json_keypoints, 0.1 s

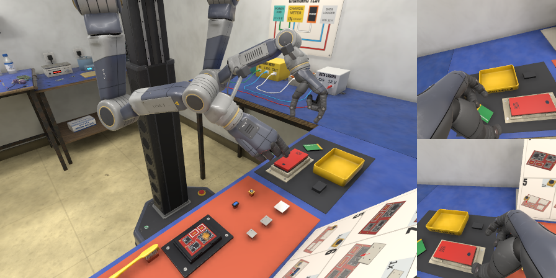R 477 11 909, 1 65 -76, 100 -7 -5, 37, tips 15 11 125, 15 81 126, 6 44 74, -10 40 66, -21 39 60. L 452 201 926, 5 -34 -94, -95 -29 5, 36, tips 15 -10 124, 15 -80 125, 6 -43 74, -10 -41 66, -21 -39 60. Base. Camera 764 -443 1248, -66 55 -51, 65 76 -3
{"right": {"points": [476.2, -67.1, 999.5, 448.8, 13.1, 910.0, 505.2, 9.3, 907.2], "thumb": [15.2, 10.8, 124.8], "index": [15.4, 81.4, 125.6], "middle": [6.1, 43.5, 73.7], "ring": [-10.2, 39.8, 65.9], "little": [-21.2, 38.7, 59.7]}, "left": {"points": [445.7, 242.2, 1038.9, 425.1, 192.7, 927.9, 478.9, 209.3, 924.8], "thumb": [15.3, -9.9, 124.3], "index": [15.2, -79.6, 125.5], "middle": [6.1, -43.1, 74.4], "ring": [-9.7, -40.5, 66.0], "little": [-20.8, -39.3, 59.5]}, "base": [0.0, 0.0, 0.000]}

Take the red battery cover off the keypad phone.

{"right": {"points": [473.6, -72.1, 983.1, 444.2, 11.6, 897.3, 501.4, 10.9, 896.0], "thumb": [15.2, 11.3, 124.8], "index": [15.4, 82.8, 125.5], "middle": [6.1, 43.6, 74.9], "ring": [-10.5, 40.0, 66.3], "little": [-21.0, 38.4, 60.0]}, "left": {"points": [455.1, 225.2, 1027.8, 431.7, 177.4, 916.6, 487.3, 186.3, 915.3], "thumb": [15.3, -11.0, 124.3], "index": [15.5, -82.1, 125.2], "middle": [6.1, -42.8, 74.5], "ring": [-9.8, -40.9, 66.1], "little": [-20.4, -39.3, 59.7]}, "base": [-0.1, -0.1, 0.000]}
